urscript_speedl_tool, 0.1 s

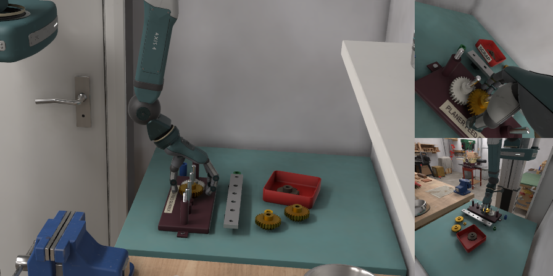R -16 738 1521, 0 100 0, 100 0 2, 67, tips 15 6 125, 21 88 126, 4 88 126. Camera 775, 1 37 93, 100 -3 0

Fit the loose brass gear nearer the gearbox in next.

speedl(in_tool([-0.011, 0.018, -0.162, 0.00, 0.00, 0.00]), a=5)
rq_move(78)
set_thumb([0.000, 0.000, 0.000])
set_index([0.000, 0.000, 0.000])
set_middle([0.000, 0.000, 0.000])
